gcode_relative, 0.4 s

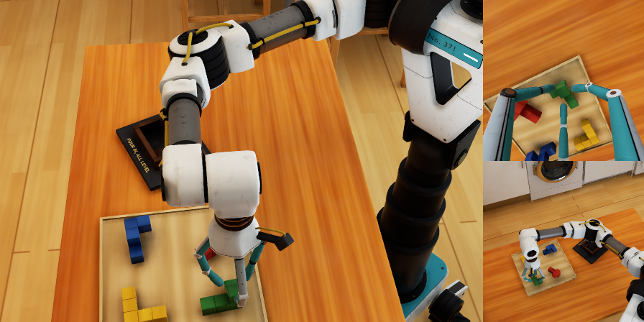R 589 -34 76, 0 0 -100, 100 -2 0, 39, tips 0 -27 200, 21 12 199, -23 14 200. Base. Camera 982 382 1050, -46 -47 -75, -72 70 0

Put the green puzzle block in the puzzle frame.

G91 G1 X0.3 Y-0.3 Z-11.9 A0.0 B0.0 C0.0 S39.0
